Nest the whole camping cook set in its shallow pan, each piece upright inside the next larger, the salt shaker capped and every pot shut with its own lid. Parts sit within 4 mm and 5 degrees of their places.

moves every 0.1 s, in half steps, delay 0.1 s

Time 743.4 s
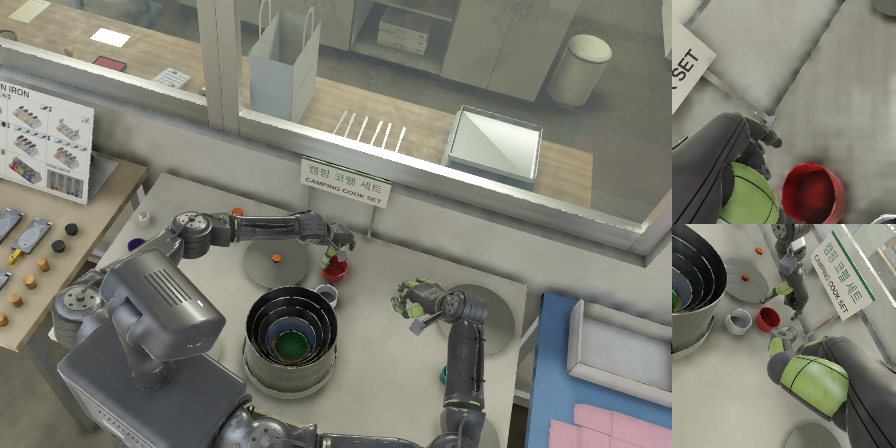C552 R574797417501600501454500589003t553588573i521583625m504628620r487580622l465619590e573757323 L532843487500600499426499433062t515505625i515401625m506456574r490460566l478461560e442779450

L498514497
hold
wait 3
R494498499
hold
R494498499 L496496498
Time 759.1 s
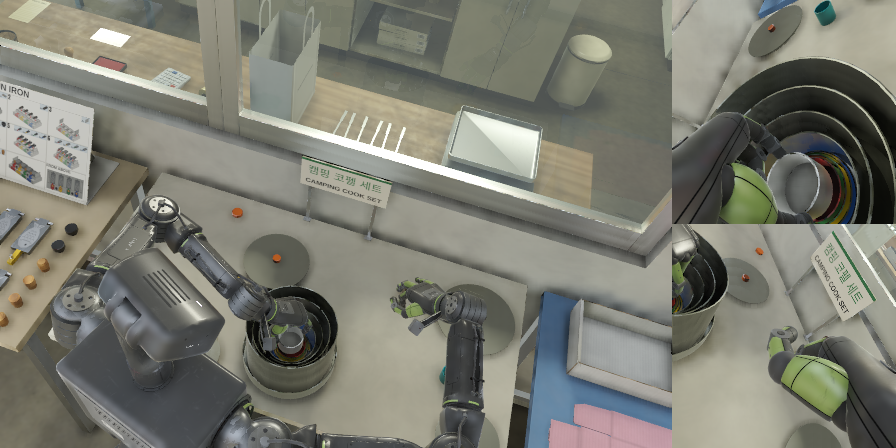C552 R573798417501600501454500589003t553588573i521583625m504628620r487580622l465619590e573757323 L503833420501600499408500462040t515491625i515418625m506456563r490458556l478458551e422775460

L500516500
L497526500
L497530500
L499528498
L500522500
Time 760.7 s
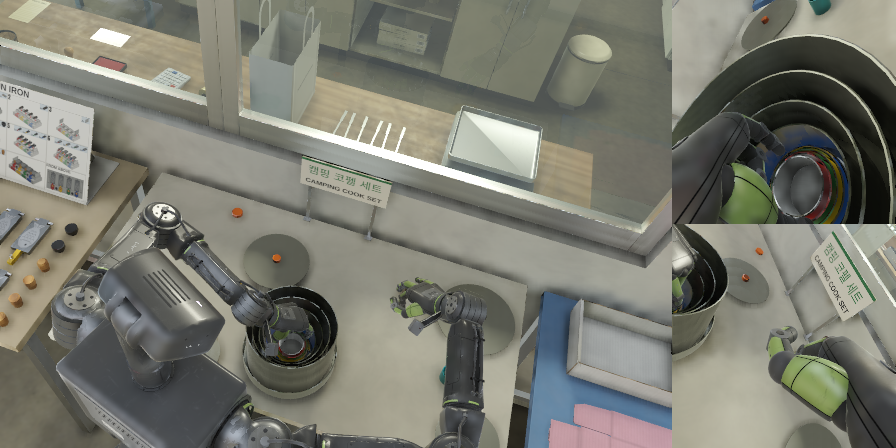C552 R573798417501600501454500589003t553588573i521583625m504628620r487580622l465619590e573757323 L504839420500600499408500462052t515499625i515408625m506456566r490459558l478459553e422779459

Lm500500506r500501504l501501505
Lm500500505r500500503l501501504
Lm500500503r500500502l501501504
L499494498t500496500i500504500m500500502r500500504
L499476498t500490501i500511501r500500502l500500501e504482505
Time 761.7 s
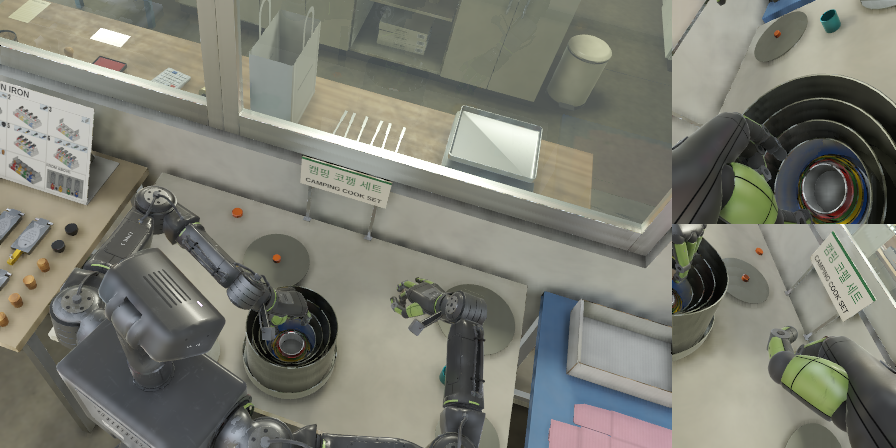C552 R573798417501600501454500589003t553588573i521583625m504628620r487580622l465619590e573757323 L500819423500600499407500464043t515493625i515413625m506457574r490460566l479461560e417766463

L423442547498514501500
L414460552500516500500
L409476555500516500500
L410488557497516500500e366486480
L410498557497516500500e371490468
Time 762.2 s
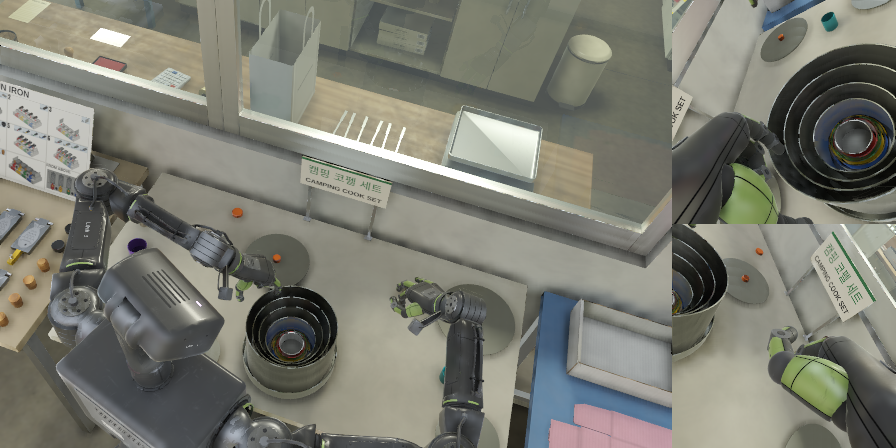C552 R573797417501600501454500589003t553588573i521583625m504628620r487580622l465619590e573757323 L477810437500600499403500477047t515496624i515411625m506457575r490460566l479461560e383759462

L409504558500518500500e379498458
L409510558500518500500e388502450
L409514558500516500500
L410518557500516500500
L412522556500518500500
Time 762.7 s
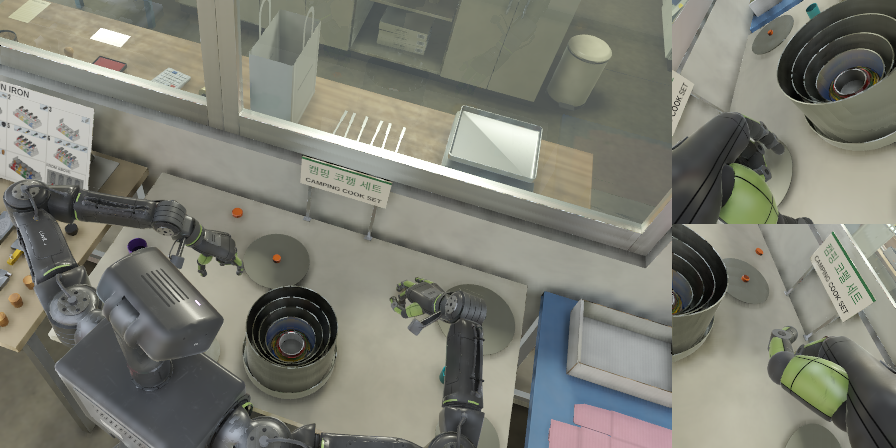C552 R573797417501600501454500589003t553588573i521583625m504628620r487580622l465619590e573757323 L452813453500600499400500492047t515496624i515411625m506457575r490460566l479461560e353759448

L413522557500518500500
L413526557500516500500
L413528555502516499500
L413530555502518499500
L415530553500518500500
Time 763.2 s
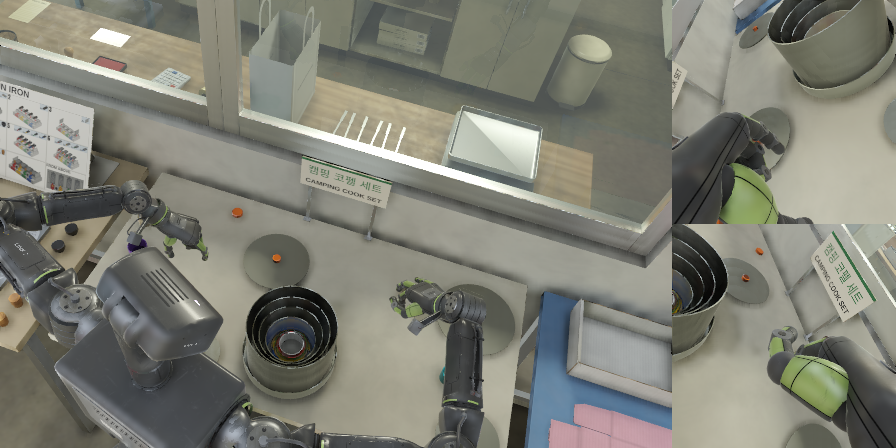C552 R573797417501600501454500589003t553588573i521583625m504628620r487580622l465619590e573757323 L428821469501600499400501507047t515496624i515411625m506457575r490460566l479461560e341759437

L416532555500516500500
L416536555502516499500
L418538554502516499500
L418540554502516499500
L419542553500516500500
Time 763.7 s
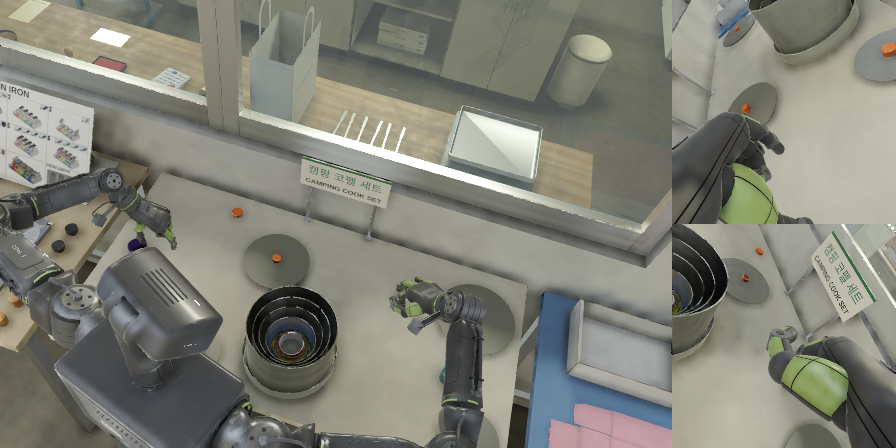C552 R573797417501600501454500589003t553588573i521583625m504628620r487580622l465619590e573757323 L405831484501600499402502521047t515496624i515411625m506457575r490460566l479461560e341760436

L426544548501514502500
L435546543503512500500
L458544527503508500500e525512529
R500498497 L480538510501504502500
L495518504
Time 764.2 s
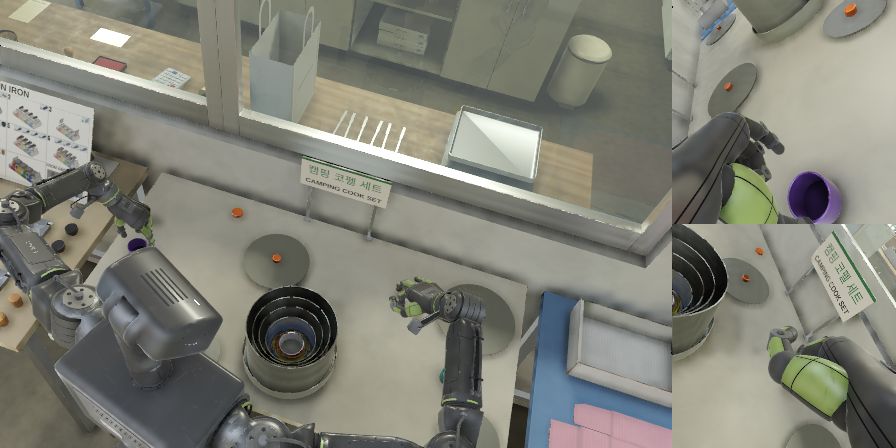C552 R573798417501600501454500589003t553588573i521583625m504628620r487580622l465619590e573758323 L391844494501600499405502530047t515496624i515411625m506457575r490460566l479461560e347764442

hold
L500498497
hold
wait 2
L502498496
hold
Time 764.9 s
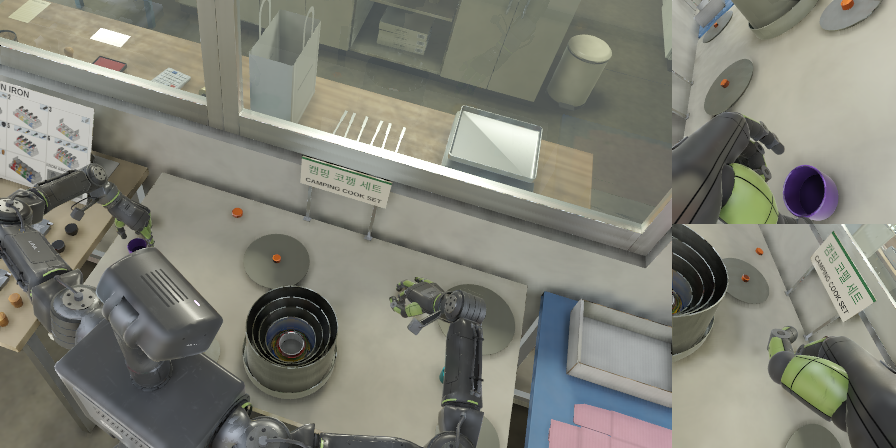C552 R573797417501600501454500589003t553588573i521583625m504628620r487580622l465619590e573758323 L391845494501600499405501530047t515496624i515411625m506457575r490460566l479461560e347764442

L502496496
hold
hold
hold
L494508499501500502500
L492520499504500502500
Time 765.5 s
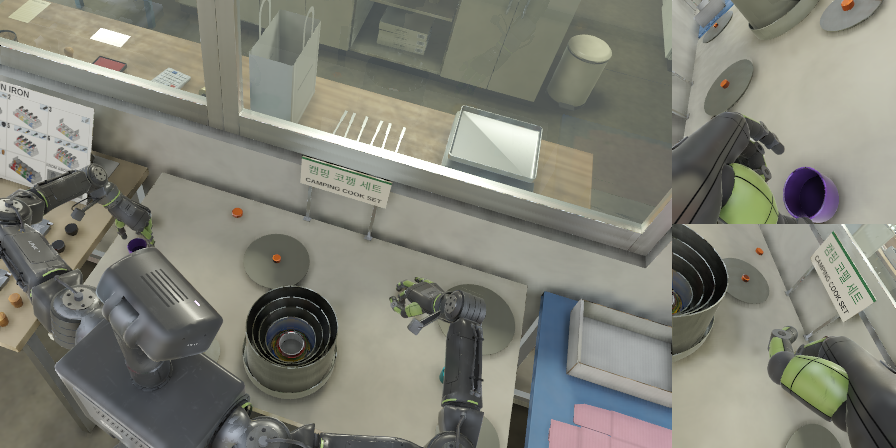C552 R573797417501600501454500589003t553588573i521583625m504628620r487580622l465619590e573758323 L390845494500600500405500530047t515496624i515411625m506457575r490460566l479461560e347764442

L493526498
L497524500
hold
L502502499
L500498497
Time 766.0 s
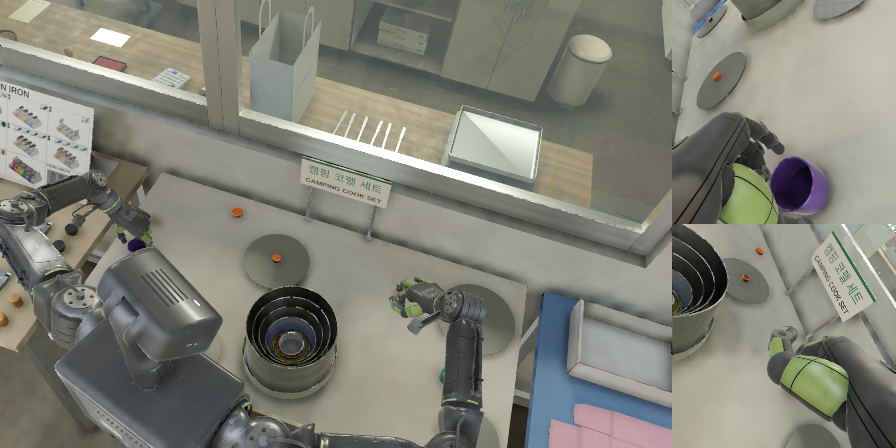C552 R573797417501600501454500589003t553588573i521583625m504628620r487580622l465619590e573758323 L390850494500600501405500530047t515496624i515411625m506457575r490460566l479461560e348766443

hold
Lt500493500i500507500
Lt500486500i500513500
Li500513500
Lt500499500i500502500
Lt500496500i500505500m500500498r500500499l500500499
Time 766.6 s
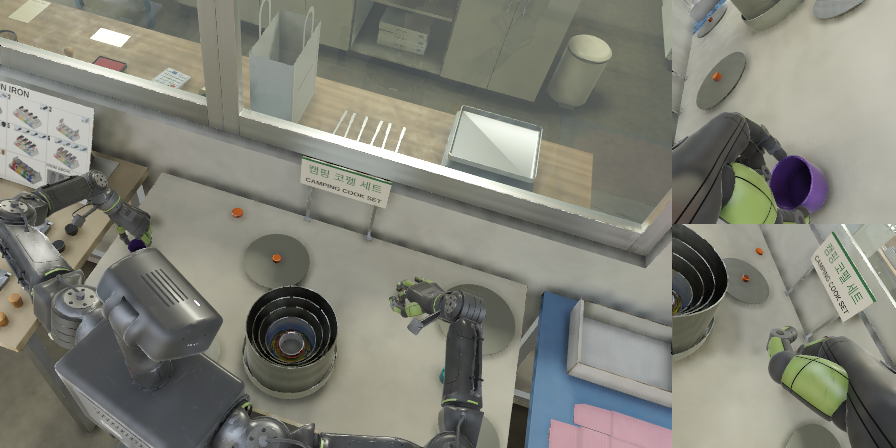C552 R573797417501600501454500589003t553588573i521583625m504628620r487580622l465619590e573758323 L389850494500600501405500530034t515487624i515420625m506457574r490460566l478461560e348766443

Lt501490499i501510499m500500497r500500497l501500497
L499494498t501486498i501513498m500500497
L499484498m500500497r500500497l501499497
L502468496t500485498i501515498m500500497r500500497l501500497
L510450490m500500497r500500497l500500498
L521436484500496500500m500500497r500500497l500500498
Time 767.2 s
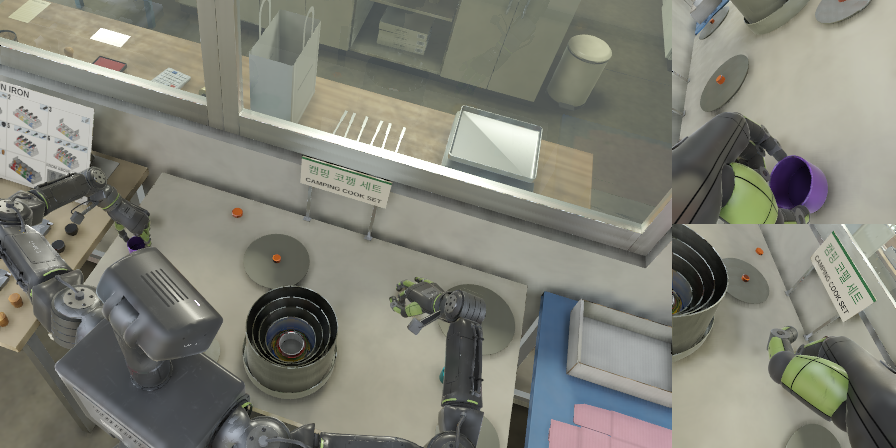C552 R573797417501600501454500589003t553588573i521583625m504628620r487580622l465619590e573758323 L390844493500600501405499530031t515485624i515422625m506456569r490460561l479461555e346764441

L541428471500492500500t501485498m500500497r500500497l500500498
L558426457498490501500
L570430450498488501500m500500497r500499498l500499498
L575436447500486500500
L578442444500486500500
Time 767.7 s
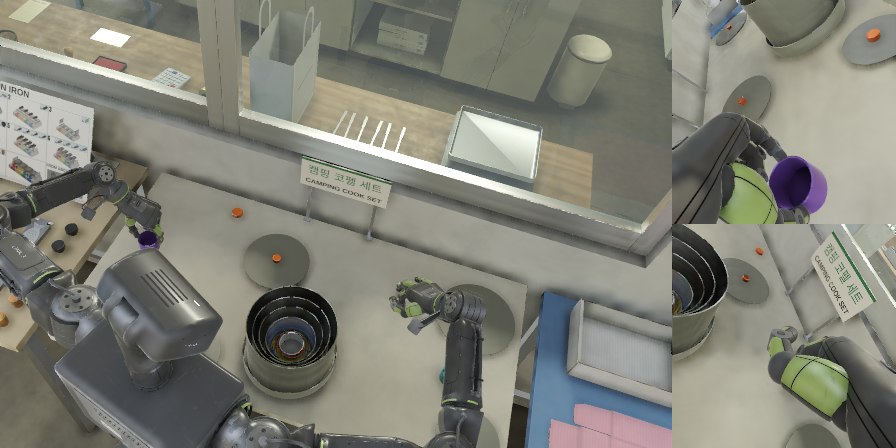C552 R573797417501600501454500589003t553588573i521583625m504628620r487580622l465619590e573758323 L406826483499600501402499520031t515485624i515422625m506456565r491460558l479460552e339760434

L580446443500486500500m500499498r499499499l500499499
L581450442500484500500
L581454442500484500500
L584458442499484498500r500498499l500499499
L586460441499484498500
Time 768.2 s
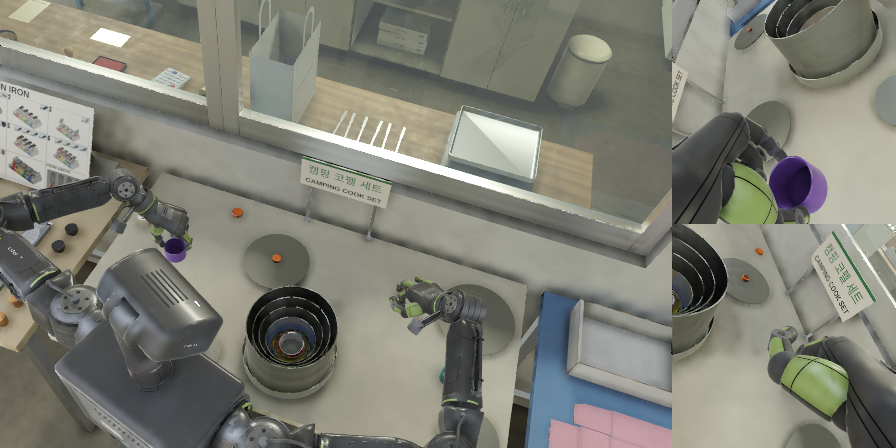C552 R573797417501600501454500589003t553588573i521583625m504628620r487580622l465619590e573758323 L429813468499600502400499507032t515485624i515422625m506455563r490458556l478459551e341759436

L587464440500484500500e536494540
L586468438498484501500
L587470440500482500500
L587474440500482500500
L587476440500482500500
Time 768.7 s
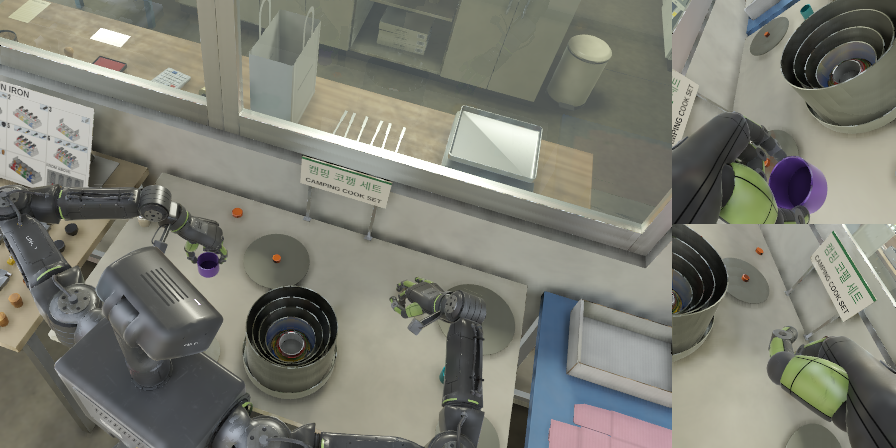C552 R573798417501600501454500589003t553588573i521583625m504628620r487580622l465619590e573757323 L454805452499600502400499492032t515485624i515422625m506455563r490457556l478458551e355758449

Re503500500 L588482437500482500500e601476558
L591488437502482499500e613470554
L589492439502482499500
L588500437500482500500
L589506439502482499500
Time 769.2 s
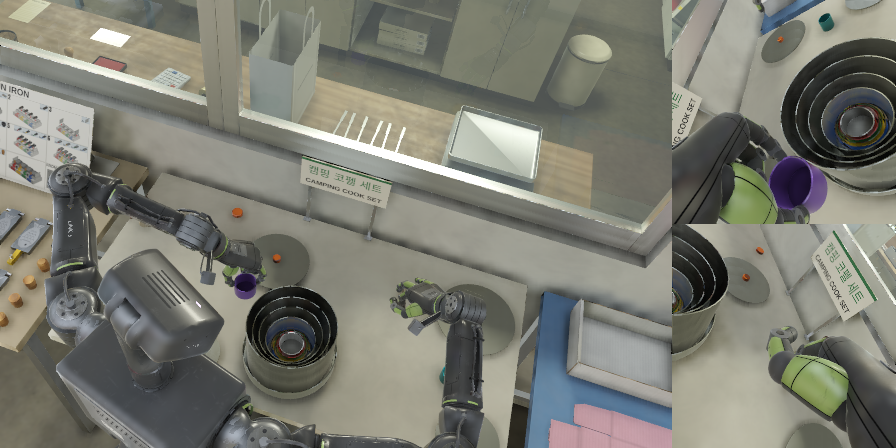C552 R573797417501600501454500589003t553588573i521583625m504628620r487580622l465619590e573758323 L479802435499600502403499476032t515485624i515422625m506455563r490457556l478458551e387754463

L586524441502484499500
L581538445499484498500
L570558450499486498500
L555576460502490499500
L532584475502494499500e556550484
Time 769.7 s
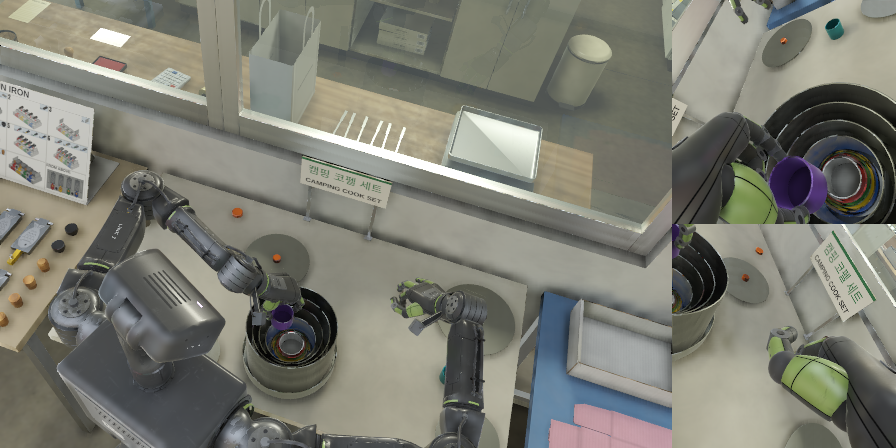C552 R573798417501600501454500589003t553588573i521583625m504628620r487580622l465619590e573758323 L500816422499600501407499464032t515485624i515422625m506455563r490457556l478458551e420762462

L513582487
L502566496
L497546500
L496522501
hold
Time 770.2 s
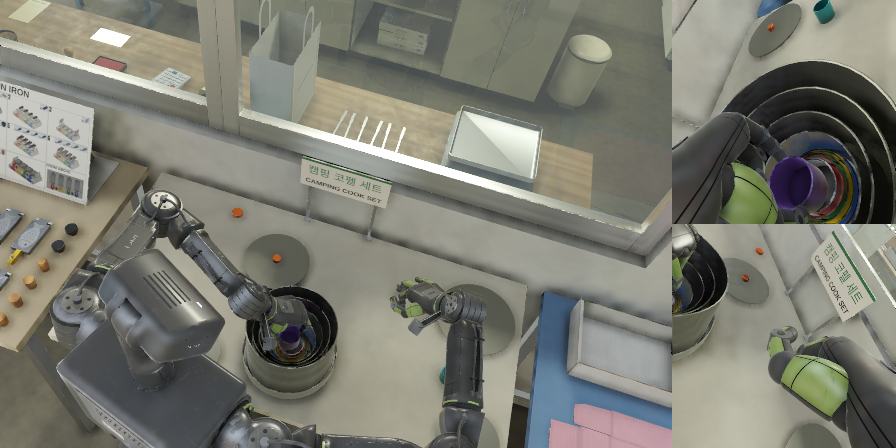C552 R573797417501600501454500589003t553588573i521583625m504628620r487580622l465619590e573758323 L502831420499600501407499462032t515485624i515422625m506455563r490457556l478458551e423772460

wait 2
L497498500
hold
L496498501
hold
L496498501
hold
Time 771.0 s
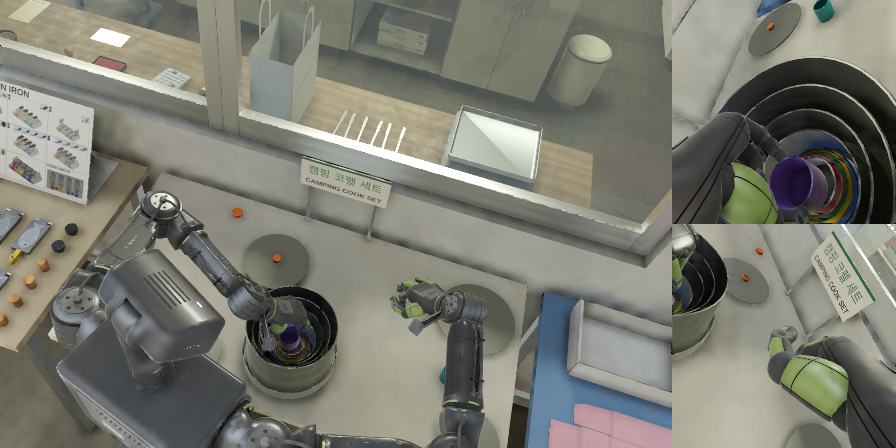C552 R573798417501600501454500589003t553588573i521583625m504628620r487580622l465619590e573758323 L502831420499600501407499462032t515485624i515422625m506455563r490457556l478458551e422772460

hold
hold
L504502499498500497500
L509508498495500494500
L506516498
L502522499
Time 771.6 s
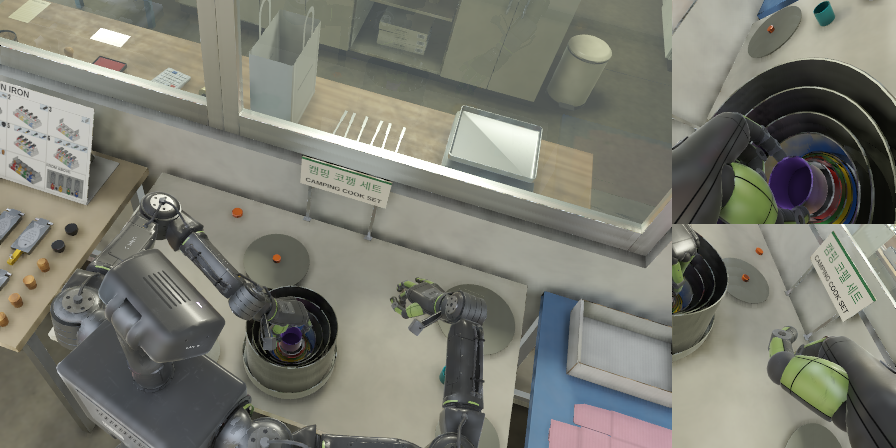C552 R573798417501600501454500589003t553588573i521583625m504628620r487580622l465619590e573758323 L504834420501600499407501462032t515485624i515422625m506455563r490457556l478458551e422774460

L499528498
L497530500
L497524500e500508497
L498516501
L498508501
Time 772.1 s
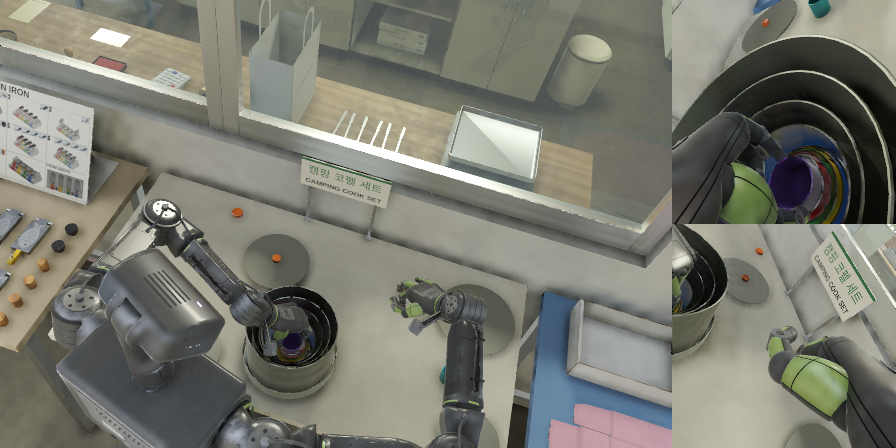C552 R573797417501600501454499589003t553588573i521583625m504628620r487580622l465619590e573757323 L504841420501600499407501462032t515485624i515422625m506455563r490457556l478458551e422777459

hold
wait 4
L497496500t500492499i501508499
Lt500501500i500501500
L497492500t500502500i500498500
L497488500t500504500i500496500
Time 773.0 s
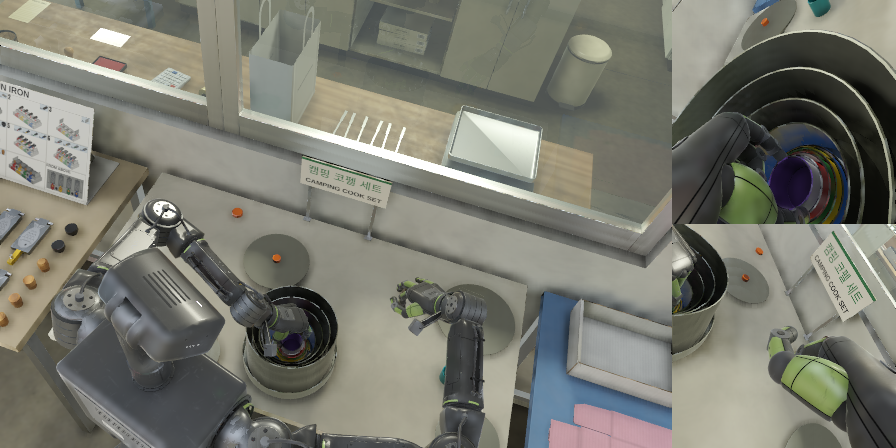C552 R573798417501600501454500589003t553588573i521583625m504628620r487580622l465619590e573758323 L504841420501600499407501462034t515487624i515421625m506455563r490457556l478458551e422777459

L497484500t500507500i500491500m500501503r500501502l500501501
L497482500m500501506r500503503l501503503
L497486500m500500506r500502506l500501504
Li500499500m500500506r500501504l500501503
Lm500500506l501501506
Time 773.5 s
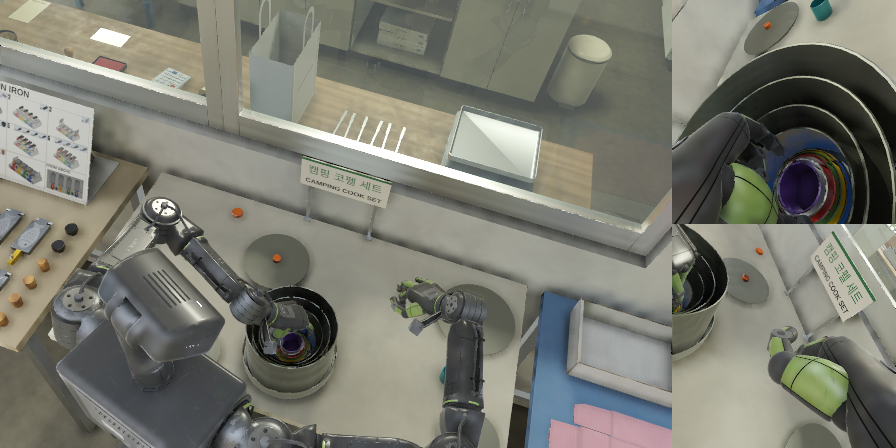C552 R573798417501600501454500589003t553588573i521583625m504628620r487580622l465619590e573758323 L504838420501600499407501462045t515494624i515412625m506456569r490460560l478460554e422776460

Lr500500502
L497500500t500499500r500500502
L497506500500498500500r500500502
L498512501r500500502
L500514500r500500502
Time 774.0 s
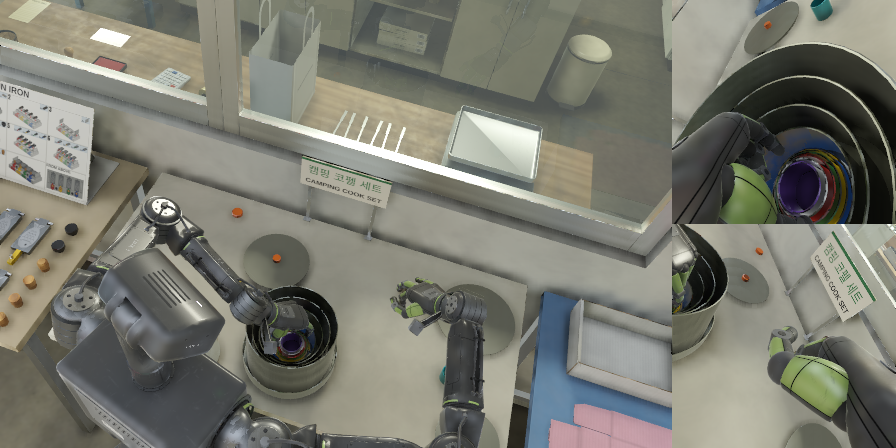C552 R573798417501600501454500589003t553588573i521583625m504628620r487580622l465619590e573758323 L504839420501600499408501462045t515494624i515412625m506456574r490460564l479461559e422777459

L499514498r500500502
hold
hold
L497498500500500500500
hold
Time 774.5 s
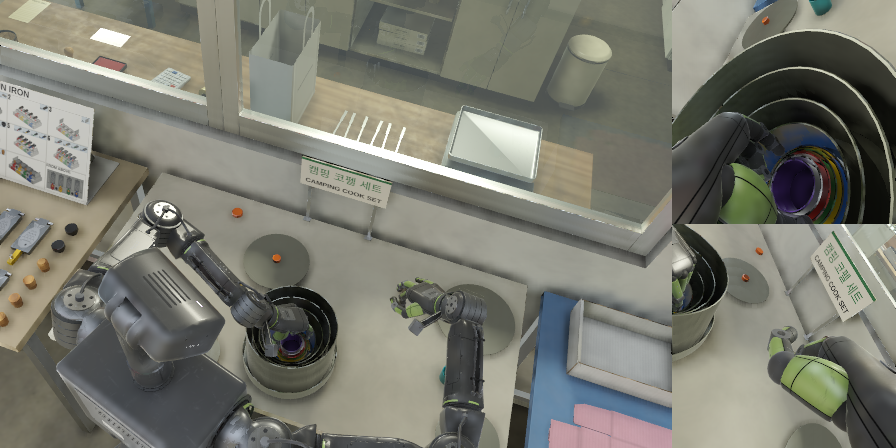C552 R573798417501600501454500589003t553588573i521583625m504628620r487580622l465619590e573758323 L504841420501600499408501462044t515494624i515412625m506456574r490460566l479461559e422778459

Lt500494500i500506500
Lt500488500i500512500
Lt500489500i500512500
Lt500499500i500502500
Lt501496500i501505500m500500498r500500498l500499498
Lt501495499i501505499m500500497r500500497l500500497
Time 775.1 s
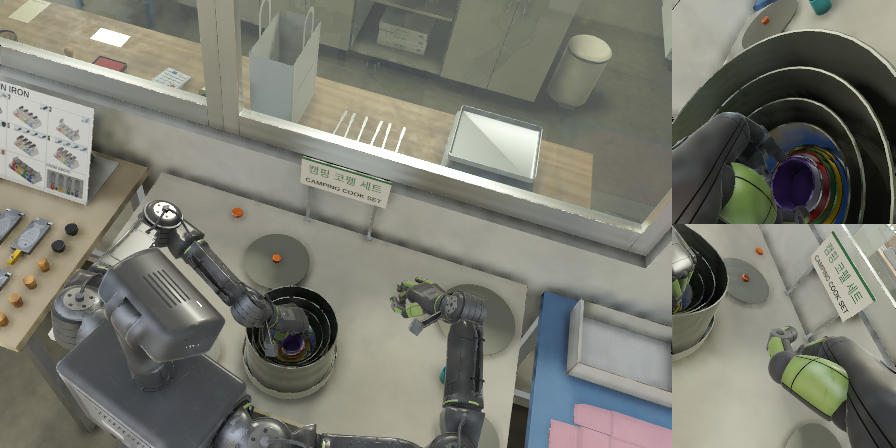C552 R573798417501600501454500589003t553588573i521583625m504628620r487580622l465619590e573758323 L504841420501600499408501462032t515486624i515422626m506456574r490460566l479461559e422778459

Lt501492499i501507499m500500497
L496498498t500492499i500507499m500500497r500500497l501500498
Lm500500497r500500497l501499498
Lt500493500i500507500m500500497l501499498
L494502499i501505500m500500497r500500497l500500498
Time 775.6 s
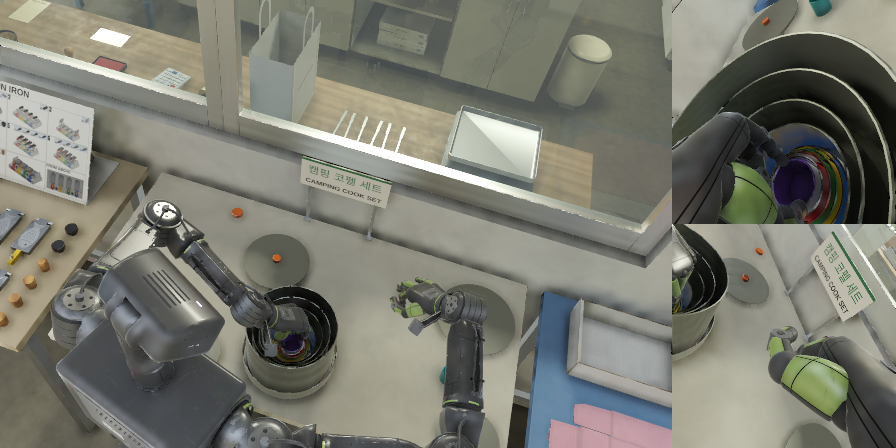C552 R573797417501600501454500589003t553588573i521583625m504628620r487580622l465619590e573758323 L504841420501600499408501462022t515479624i515427625m506456568r490460561l479460555e422778459

Lm500500497l500500498
Lr500499498l500499498
Lt500499500i500502500l500499499
Lt500500499i500501500m500500501r499499501l500500501
Lt500501500i500500499m500500502l500500502
Li500499500m500500503r500500502
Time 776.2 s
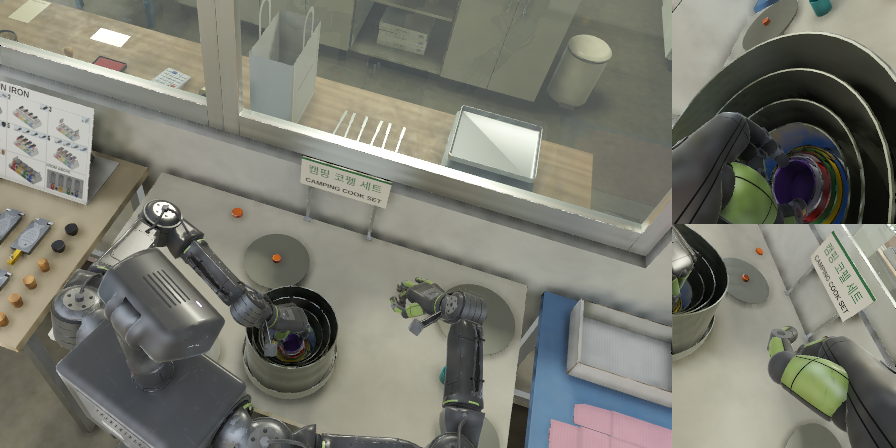C552 R573798417501600501454500589003t553588573i521583625m504628620r487580622l465619590e573758323 L504841420501600499408501462022t515479624i515428625m506456567r490459559l479460554e422778459

L496502498t500503500i500497500m500500503r500500502l500500502
L496500498t500508501i499492501m500500504r500501503
L496498498t500513501i500487501m500500505r500502503l500500502
L497494500t500513500i500487500m500500505r500502503
L497486500m500500503r500500502l500500502
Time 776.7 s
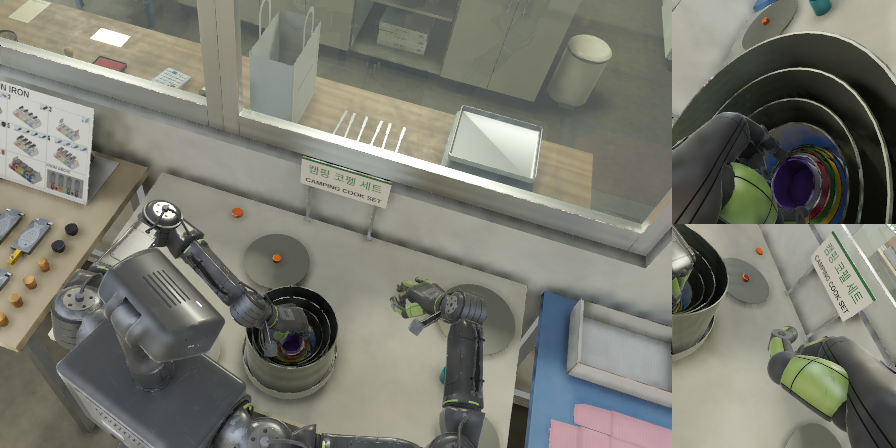C552 R573798417501600501454500589003t553588573i521583625m504628620r487580622l465619590e573758323 L504840420501600499408501462039t515490625i515416626m506456573r490461564l478460557e422778459

L497480500500500500500r500500502
L497484500t500501500r500499501
Lr500499501l500500501
hold
L497498500
Ll501501501
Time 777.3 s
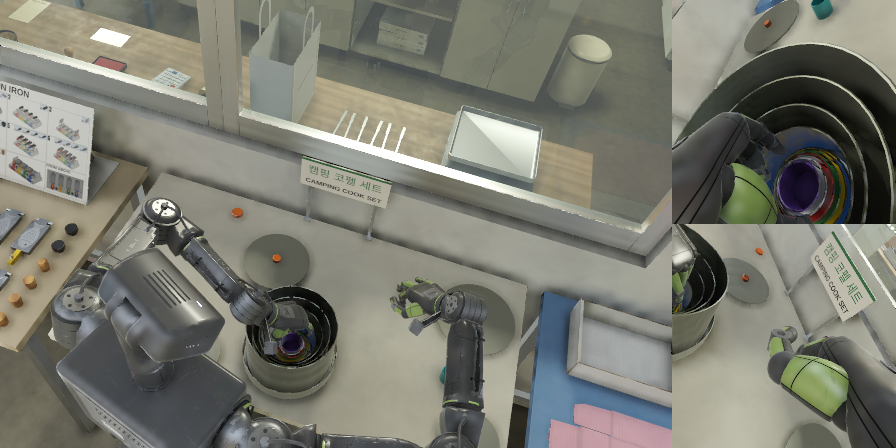C552 R573798417501600501454500589003t553588573i521583625m504628620r487580622l465619590e573758323 L504838420501600499408500462045t515494624i515412625m506456574r490460566l478460558e422776459

Rt504498503i499502500m500497501
Rt515482519i498508501m500474505r500491497l500497503
Rt511452540i496516500m500433492r501475485l504474514
Rt480422548i495517499m502425466r502462461l511435506
Rt452425532i496513497m502447454r502473454l513426475
Rt454446510m502481466r502488463l507451458
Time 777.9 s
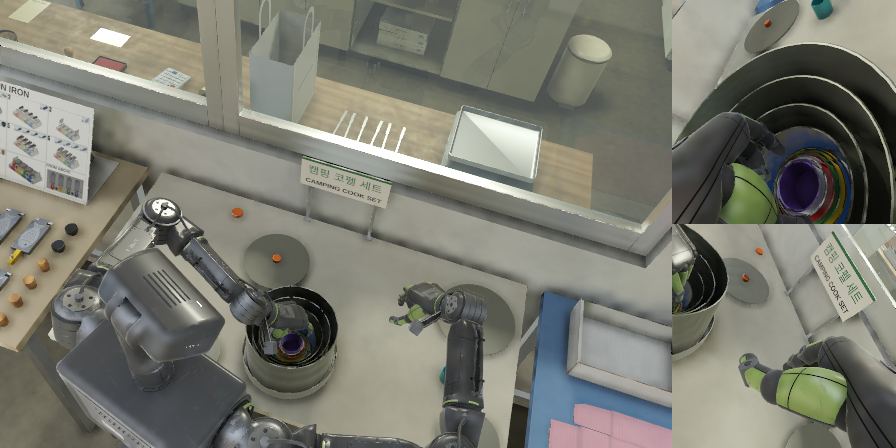C552 R573798417501600501454500589034t556528621i516602625m505552601r489545594l473570604e573758323 L504838420501600499408500462044t515494624i515412625m506456574r490460566l479461559e422776459

Rt475472497l507485465
Rt492487497m500499494r500500493l503501487
Rt494495499m500500496l501501494
Rr500500499
Rl500500498
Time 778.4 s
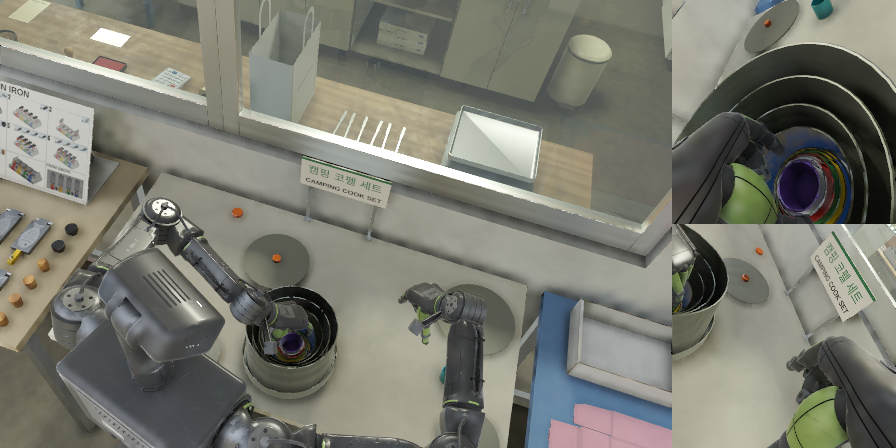C552 R573798417501600501454500589070t517488623i515601625m506543575r490540566l479539561e573758323 L504838420501600499408500462044t515494624i515412625m506456574r490460566l479461559e422777459

hold
R497498500t500506501i500498500
R509506495500502500500t500517501i500489500 L497480500
R524518492500506500500 L496456501e502468506
R541534488500510500500t500513500 L485432514e487448513
R556548484500512500500i500493499 L472416529500498500500
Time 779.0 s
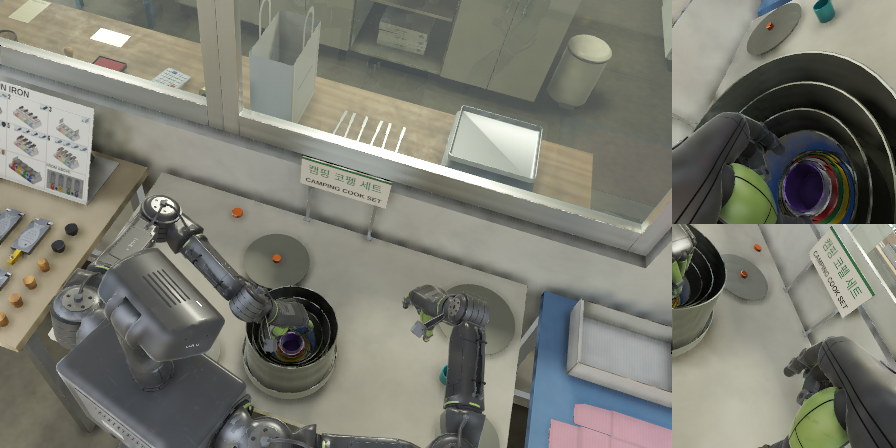C552 R577800416501600501457499590048t516504624i515590626m506544575r490540566l478539560e573759322 L503832421501600499408501462044t515494624i515412625m506456574r490460566l479461559e421770461

R562558482500514500500t500505500i500495500 L459414545
R564560481500514500500t500504500i500497500 L449422558498498501500
R564564481502514499500t500514500i500490500m500500498r500500498l501500499 L440432567498496501500
R562568482500514497500t500501500i500499500m501500500r499500500l501500500 L437440572500496500500
R559572485499514498500r500500501 L435448573500496500500e402462495
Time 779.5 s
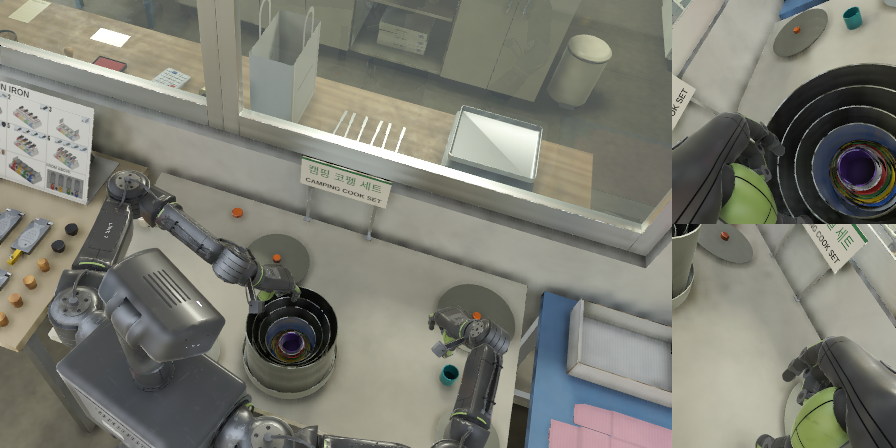C552 R595818411500600501469499595032t515515624i515580625m506544574r490540565l479539559e572765322 L491811436501600499409501459044t515494624i515412625m506456574r490460566l479461559e398758464

R553574487500512500500m500500501r500500501e498524527 L435452576500496500500
R543576487502510499500 L435458576500496500500
R531574491500508497500 L436462575498496501500
R515564493 L447472559498496501500
R503544498 L462480542
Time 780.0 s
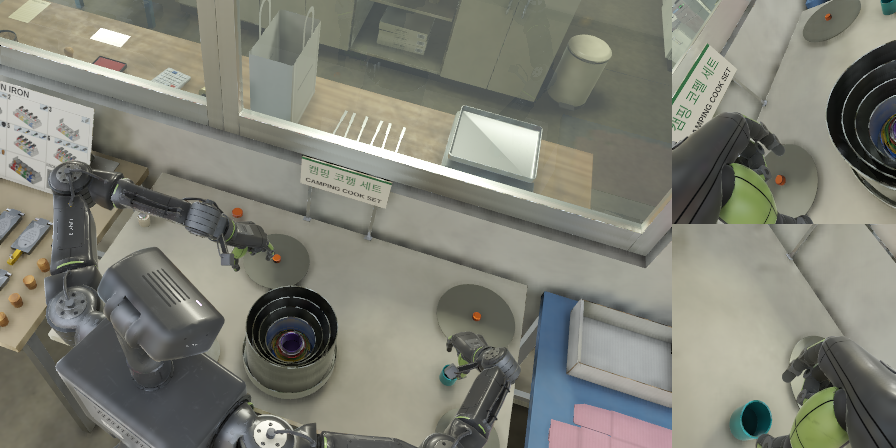C552 R608839408500600500478500598038t515510624i515584625m506544574r490540566l479539560e571774328 L474799456501600499410500455044t515494624i515412625m506456574r490460566l479461559e375752459

R499522498 L477488523
R499506498
hold
L499500498
hold
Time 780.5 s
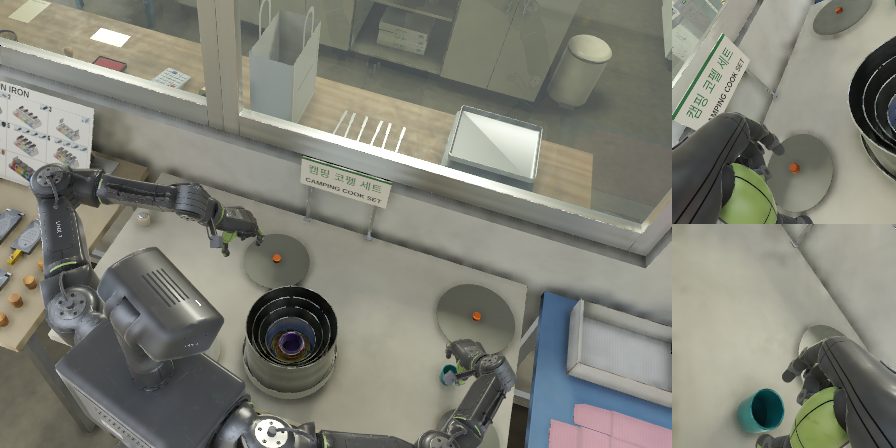C552 R608844408501600501478500598038t515510624i515584625m506544574r490540566l479539560e571775329 L470798460501600499411500455044t515494624i515412625m506456574r490460566l479461559e372752458

hold
hold
R497494500
hold
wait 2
R497510500
